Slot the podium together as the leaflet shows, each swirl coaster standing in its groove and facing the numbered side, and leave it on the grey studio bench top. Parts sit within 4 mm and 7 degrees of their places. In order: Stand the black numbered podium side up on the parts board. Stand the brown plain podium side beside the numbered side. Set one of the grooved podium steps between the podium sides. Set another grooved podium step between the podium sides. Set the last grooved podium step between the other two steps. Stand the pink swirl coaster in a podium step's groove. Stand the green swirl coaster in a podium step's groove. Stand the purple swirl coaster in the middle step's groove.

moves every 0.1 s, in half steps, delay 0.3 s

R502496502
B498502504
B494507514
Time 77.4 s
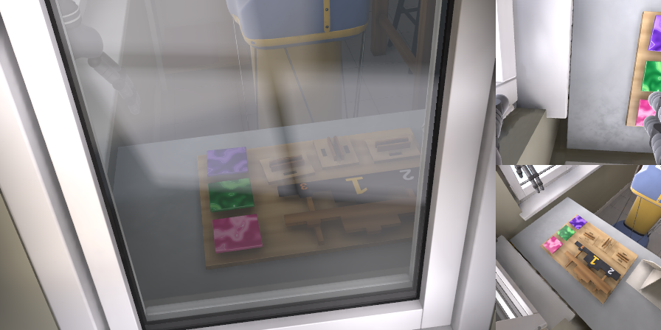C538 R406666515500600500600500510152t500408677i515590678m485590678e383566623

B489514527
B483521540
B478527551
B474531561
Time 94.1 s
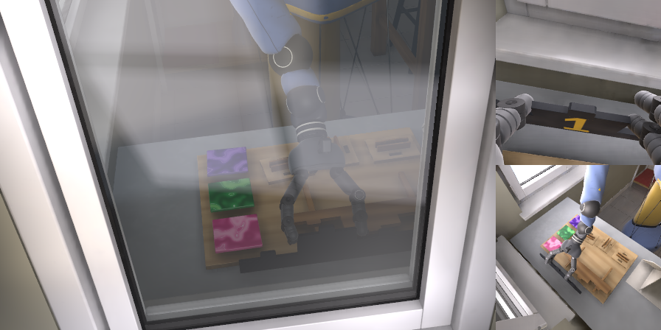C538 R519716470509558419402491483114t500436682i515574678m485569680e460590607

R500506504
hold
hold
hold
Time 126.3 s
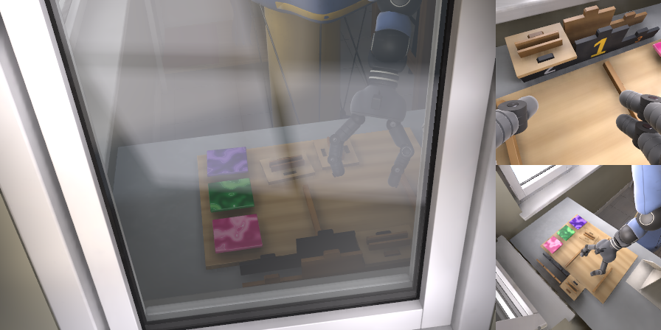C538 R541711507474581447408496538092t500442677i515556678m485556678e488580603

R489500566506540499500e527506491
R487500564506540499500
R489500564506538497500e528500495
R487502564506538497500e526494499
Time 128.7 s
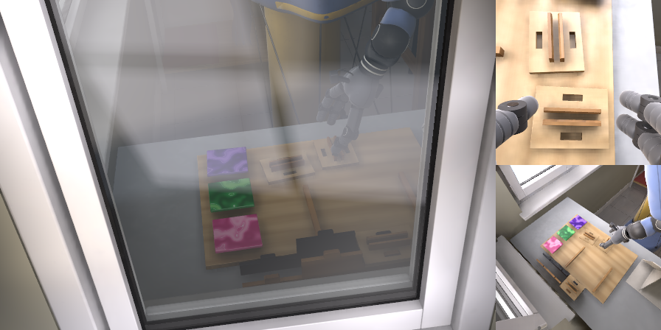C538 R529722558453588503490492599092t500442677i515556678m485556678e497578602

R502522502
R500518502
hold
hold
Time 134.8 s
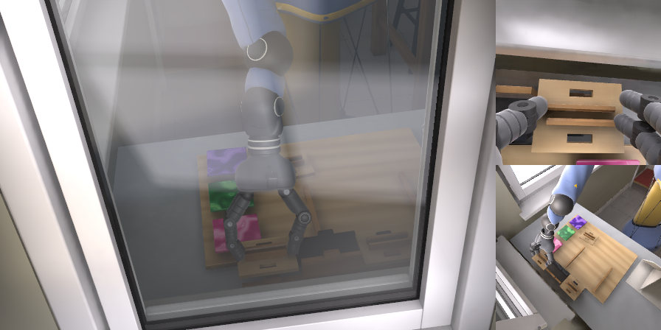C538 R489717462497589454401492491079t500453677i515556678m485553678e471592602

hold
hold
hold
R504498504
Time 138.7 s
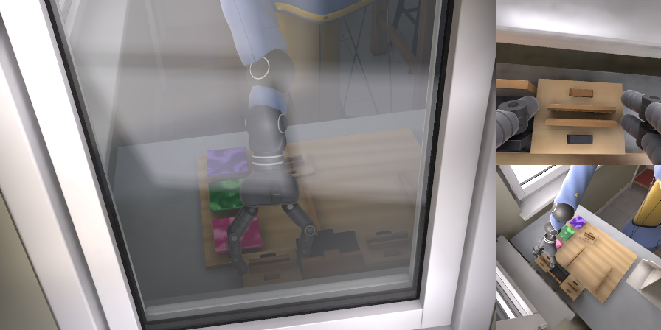C538 R491726462497588453401492491094t500443676i515557678m485562678e471597599

R501468506t500499500i500501500
R504448520498498500500i500501500
R506438538496498500500i500501500
R508440555494498501500
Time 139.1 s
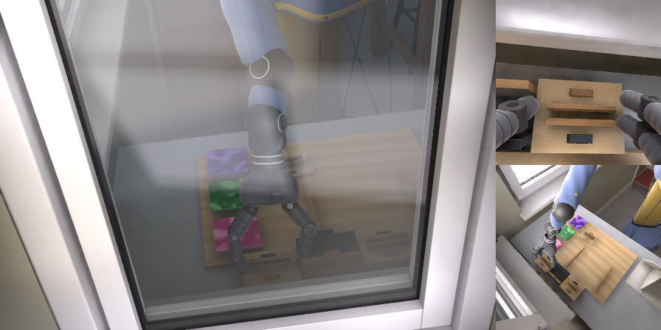C538 R491725462497588453401492491091t500443676i515556678m485557678e471597600

R509452569494498501500e466456538
R508462578494498501500e462458540
R509466586494498501500
R510472593494496499500
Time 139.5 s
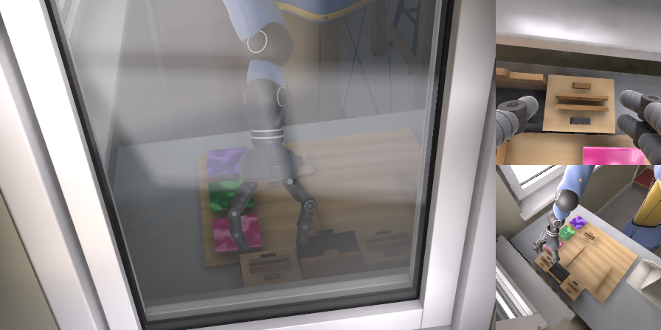C538 R492714469498587450401492490092t500442676i515557678m485557678e464587607

R511478601492496499500
R511482605492496501500
R513490607492496501500
R513498605492496499500
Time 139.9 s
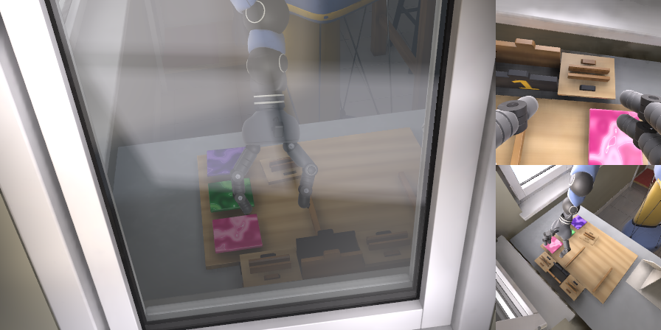C538 R494707486499584446401491488092t500442676i515557678m485557678e453577618

R513506605492496499500
R511510605492496501500
R511516605492496501500
R513522603492496499500
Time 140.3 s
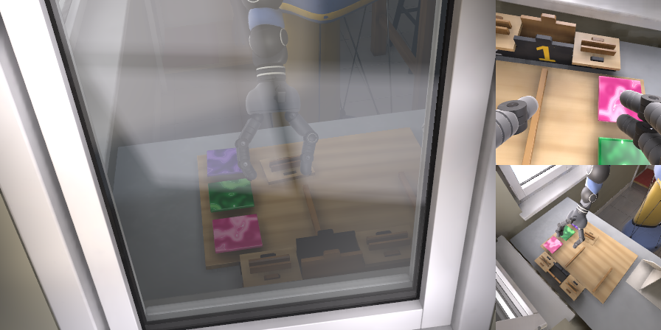C538 R497705509501580440401490486092t500442676i515557678m485557678e442571631

R512526597492496499500e478504518
R509534590494498501500
R508540574494498501500
R506542554496498498500
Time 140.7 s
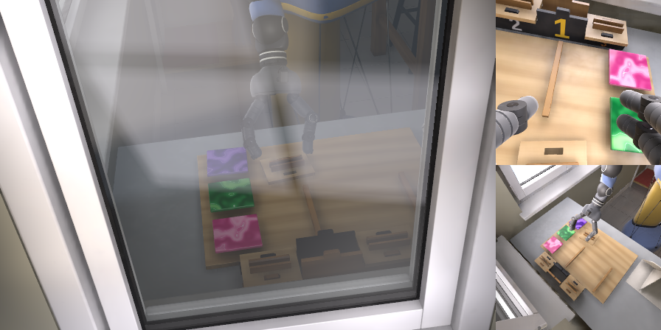C538 R499709530503575434402489484092t500442676i515557678m485557678e435568639

R503536528
R501526510
hold
hold
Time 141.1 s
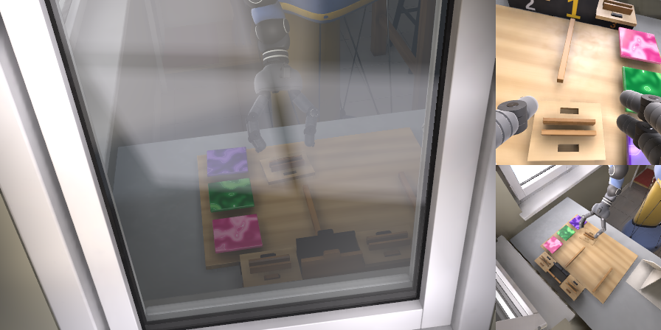C538 R501717546504572431402489483092t500442676i515557678m485557678e431571640

R500494504
hold
R500500502
R504510500
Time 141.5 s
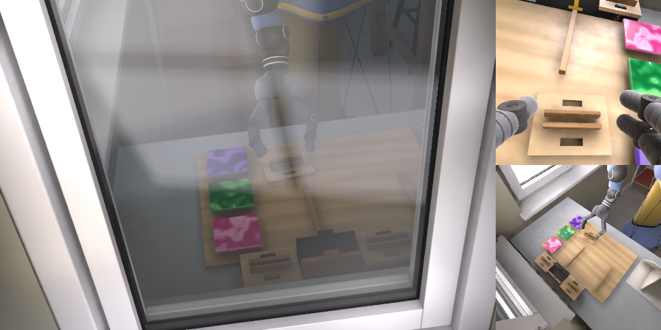C538 R501721547504572431402489482092t500442676i515557678m485557678e430574638

R504520500498502502500
R504526500
R504524500
R502520502
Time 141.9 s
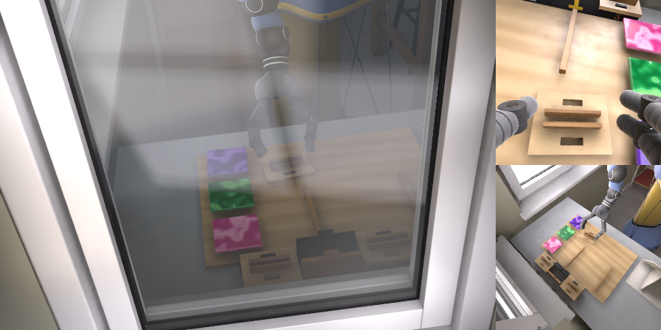C538 R501722547504572431402489482092t500442676i515557678m485557678e430575638

R500514504
hold
R500498502
hold
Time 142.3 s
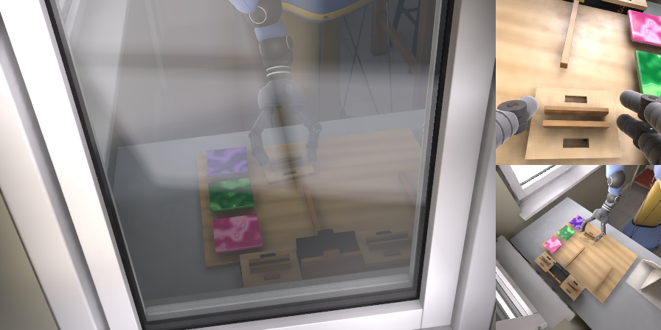C538 R502728546503572430402488483092t500442676i515557678m485557678e430581633

hold
Rt500511500m500492500
hold
Rt500510500m500492500
Rt500509500m500493500
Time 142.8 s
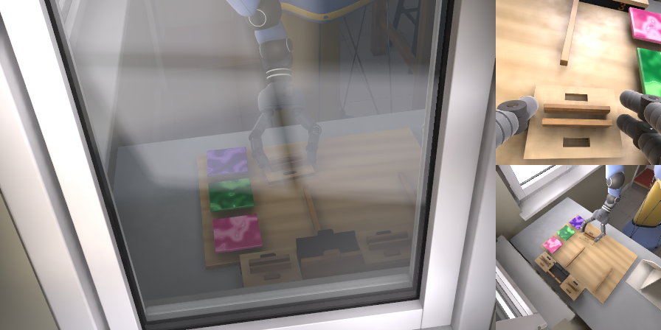C538 R502729546503572430402488483092t500442676i515557678m485557678e430582633

Rt500509500m500492500
Rt500509499
hold
Rm500491499
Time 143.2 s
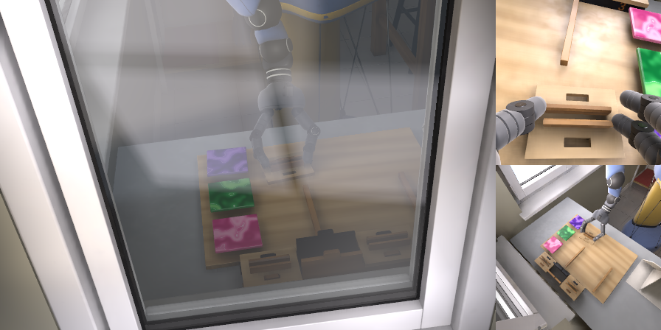C538 R502729546503572430402488483079t500452677i515557678m485551678e430582633

hold
Rt500506499
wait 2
R500490504
R500482504
R500470502e509480509
R500464502
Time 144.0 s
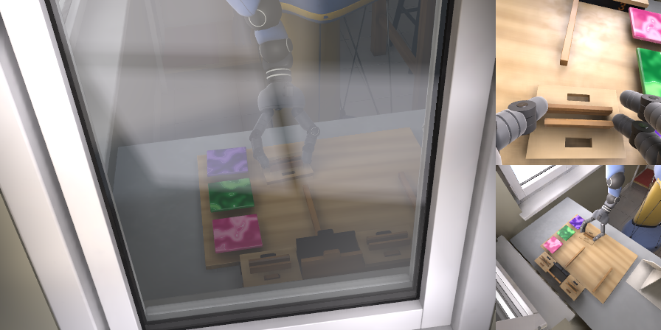C538 R502729546503572430402488483078t500454677i515557678m485551678e430582633

R502468502
R502476502
R500486502
hold
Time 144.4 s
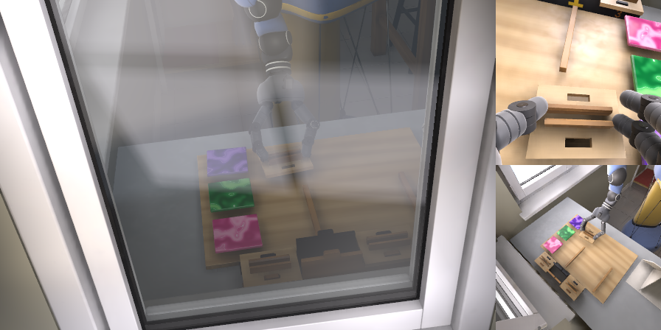C538 R502724547503572430402488483078t500454677i515557678m485551678e431577635

hold
hold
R502484500
R503472492
R509460469500502500500
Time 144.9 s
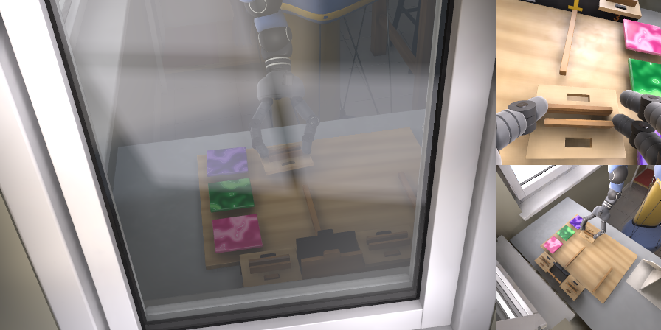C538 R502722546503572430402488483078t500454677i515557678m485551678e432575637

R514454444
R520452422500502502500
R523452411500504500500e531498473
R523454407500504500500
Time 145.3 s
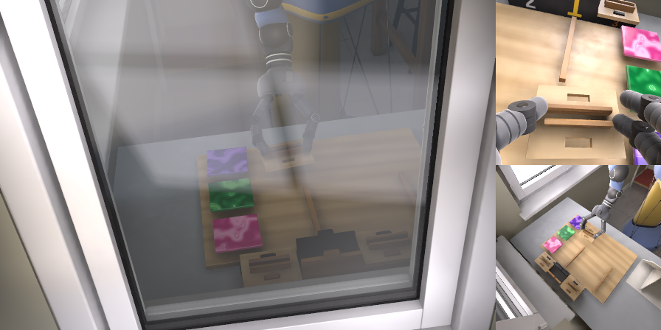C538 R502717543503572430402488484078t500454677i515557678m485551678e433572637

R522458407500504500500
R524462403498504500500
R522470405498504500500
R522476403
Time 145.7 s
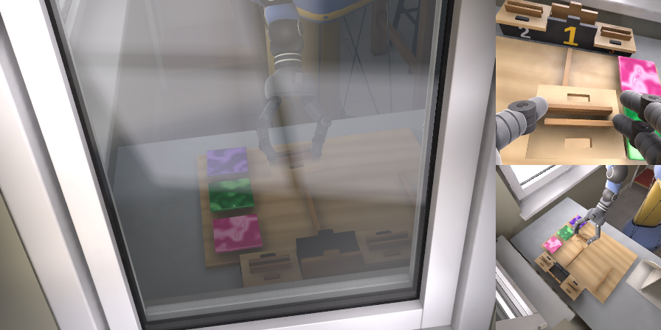C538 R507708524501572431402488486078t500454677i515557678m485551678e440571633

R524480403498502500500
R524484401498504500500
R526492401498504500500
R524500403498504500500
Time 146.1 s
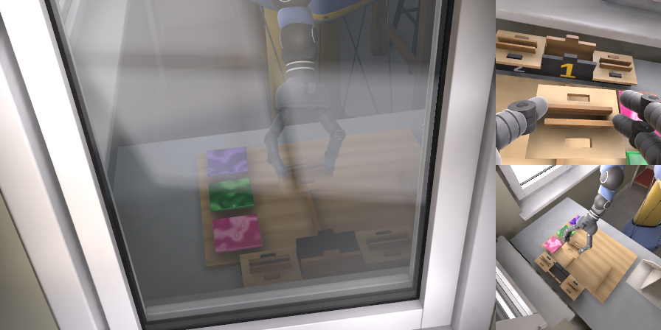C538 R511702503499572431401488489078t500454677i515557678m485551678e450573624

R521506409
R518514422498502498500
R514522438
R508524465
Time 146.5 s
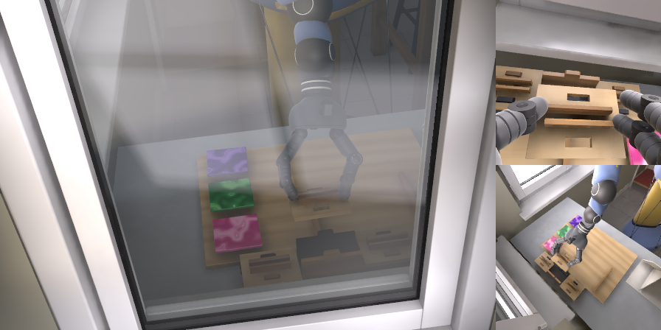C538 R516702480496573431401487492078t500454677i515557678m485551678e464577613

R503520488496500500500
R500510500
hold
hold
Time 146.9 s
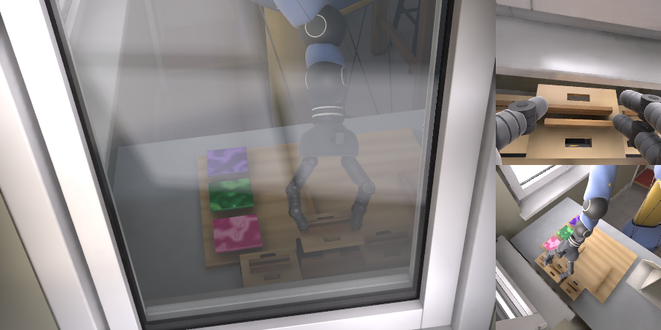C538 R520707466496573431401488493078t500454677i515557678m485551678e474583605

hold
R498500502500500500500
R496504502
R498506504
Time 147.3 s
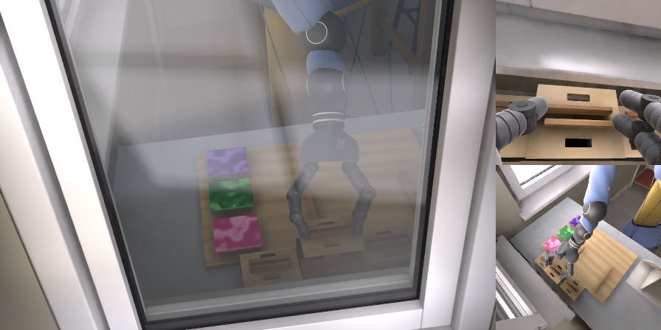C538 R520709466496572430401488493078t500454677i515557678m485551678e475584604

R500504504
R500502504
R500502502
R500502502
